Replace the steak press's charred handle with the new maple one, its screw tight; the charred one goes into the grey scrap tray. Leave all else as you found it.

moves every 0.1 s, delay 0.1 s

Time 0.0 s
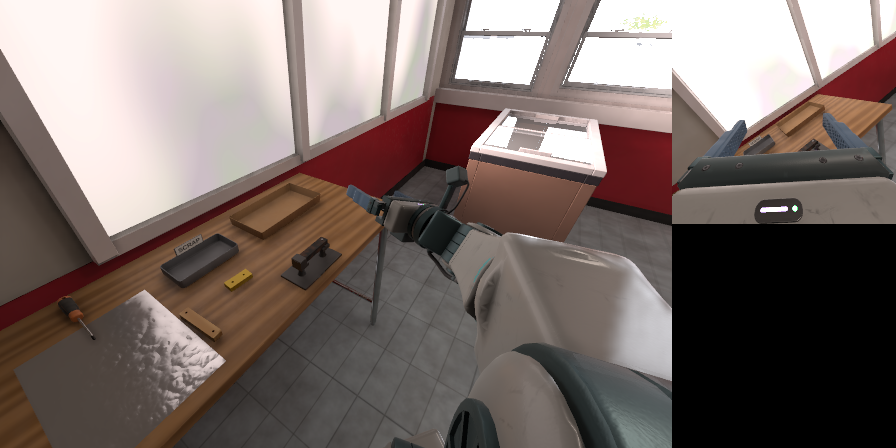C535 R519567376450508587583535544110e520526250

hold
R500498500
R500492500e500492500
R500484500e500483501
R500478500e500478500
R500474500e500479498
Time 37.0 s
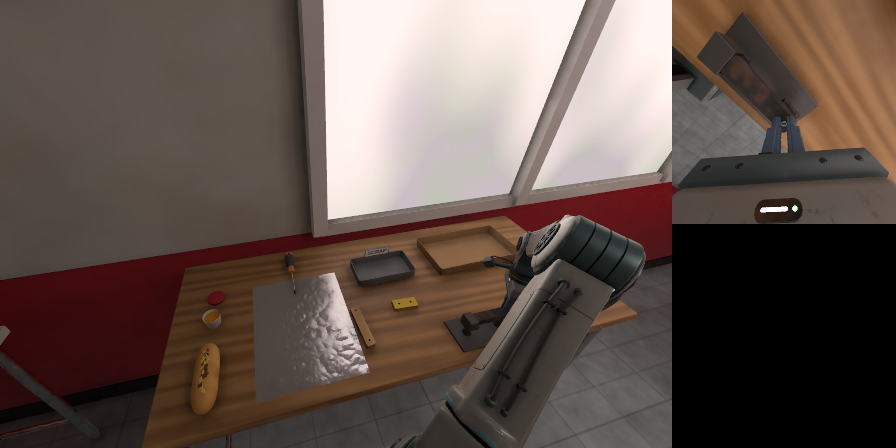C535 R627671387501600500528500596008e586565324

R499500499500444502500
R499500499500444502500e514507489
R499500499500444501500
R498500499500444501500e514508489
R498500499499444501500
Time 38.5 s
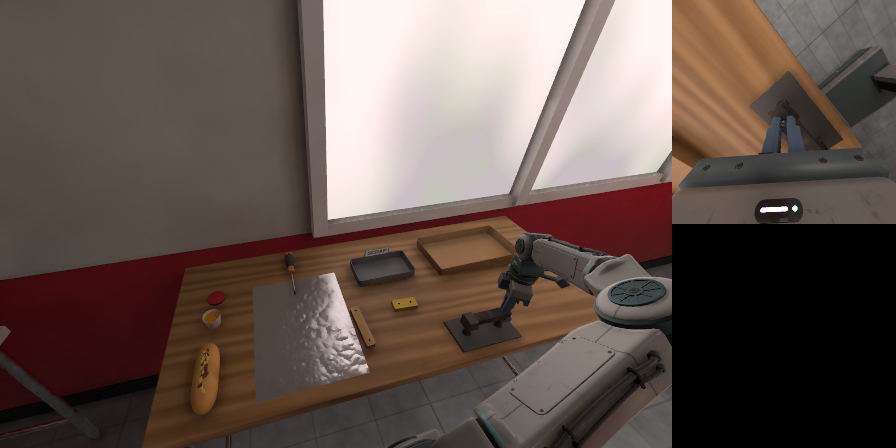C535 R627671387500600500472500404008e605579308

R498500500500444502500e509514493
R498500500500444502500
R497500500501444502500
R497500501501454502500
R497500501500476501500
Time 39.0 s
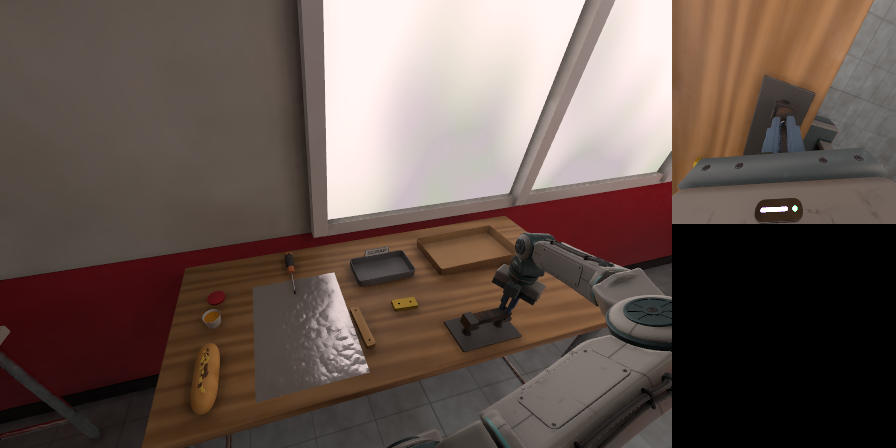C535 R627670386501600500568500426008e609585305

hold
hold
R500500500500500500500
hold
hold
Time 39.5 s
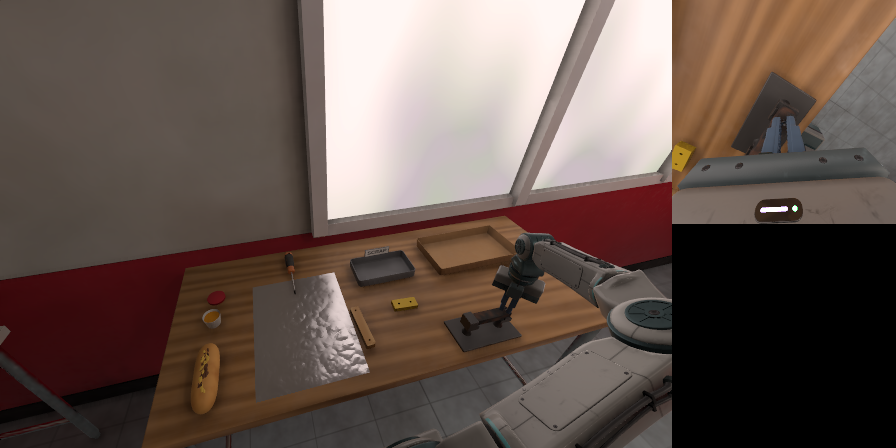C535 R627670386501600500577499436008e610586304

hold
R499500500500500500510
hold
hold
hold
R501500500500501500500
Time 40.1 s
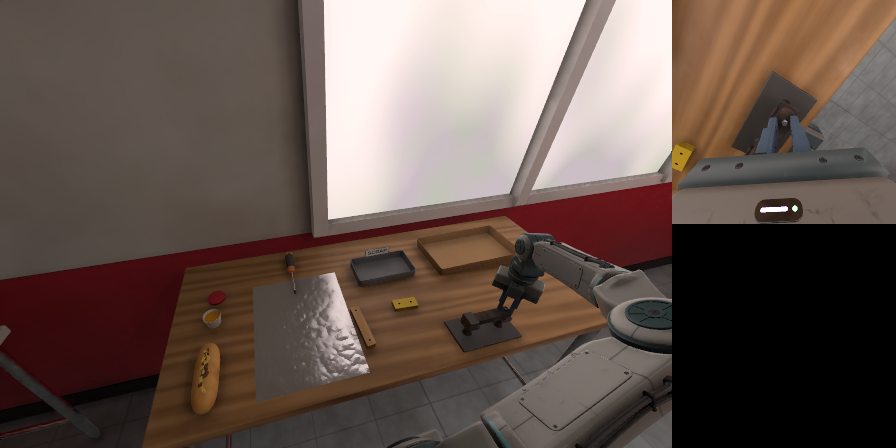C535 R627670386501600500577499436018e610586304

R500500500500517500500
R498500500500540500500
R497500501500552499500e494490505
R499500501500555499500
R500500500500556499500
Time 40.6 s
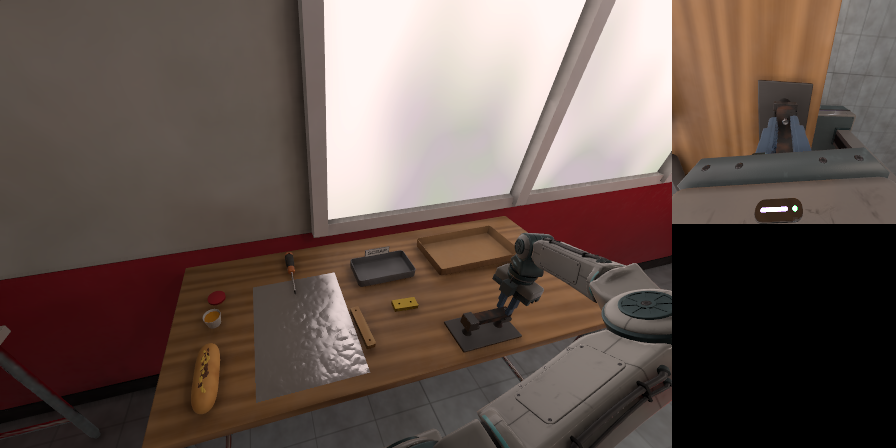C535 R626671387500600500528500404018e608583306

R500499500499557498500e491489506
R500500499499556498500
R501500500500556499500
R500500499500556499500
R500500500500556499500e491490508
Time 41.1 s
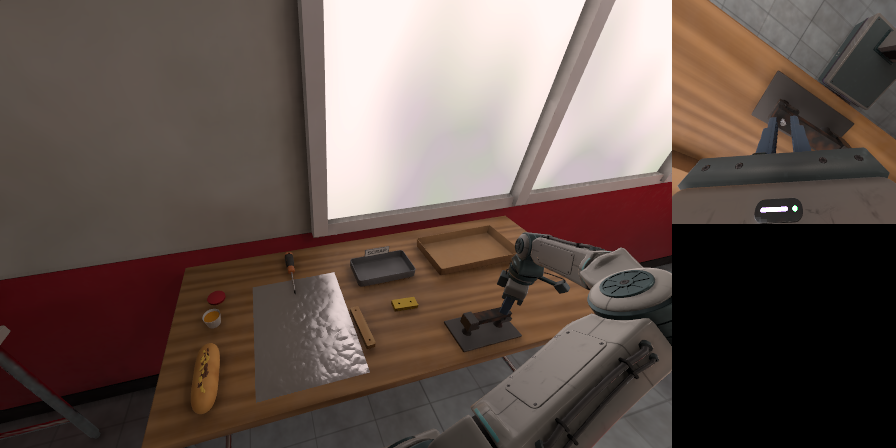C535 R626670387500600500431500428018e603577310

R500500500500556499500
R501500500499556499500
R500499500499556499500e489492509
R499499500500556499500
R500500499500556498500
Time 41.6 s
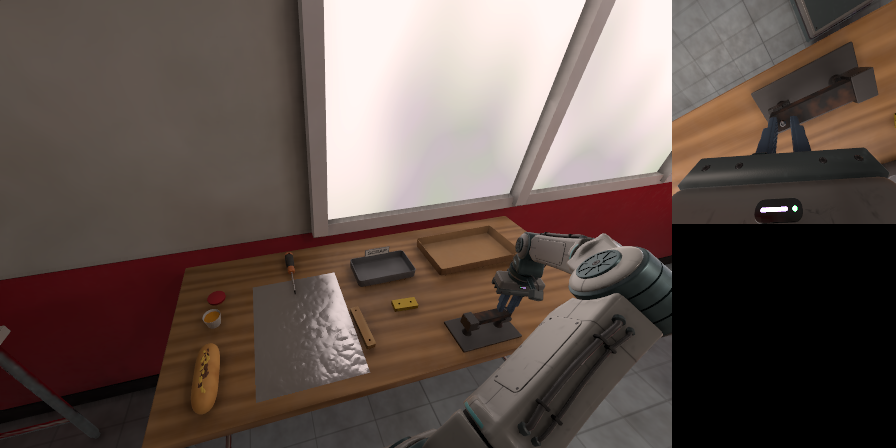C535 R626671387500600500403500524018e598571314

R501500499499556498500e488493510
R500500500500556499500
R500500500500555499500
R500500500500539499500
R500500501500517500500
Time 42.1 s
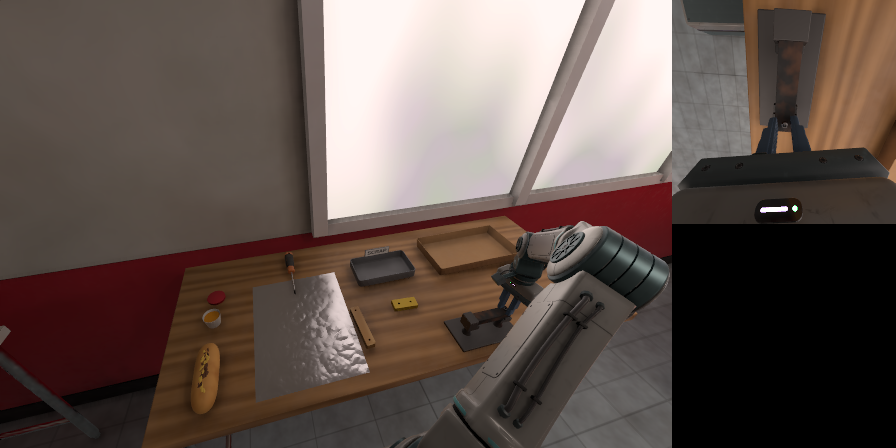C535 R626671387500600500469500595018e591567320

hold
R500500499500500500500
hold
R500499500500500500482
hold
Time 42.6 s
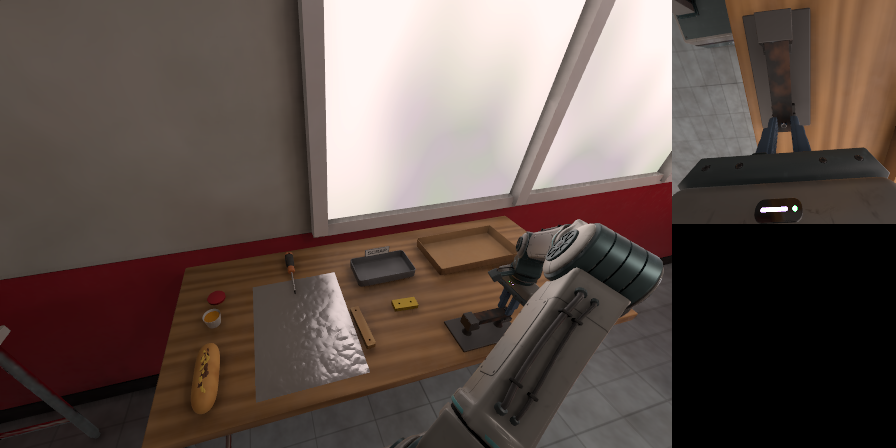C535 R626671387500600500476500597008e590567321

hold
hold
R500500500500499500500
R500500500500483500500
R500500500500461500500e511505491
R500500500500448501500
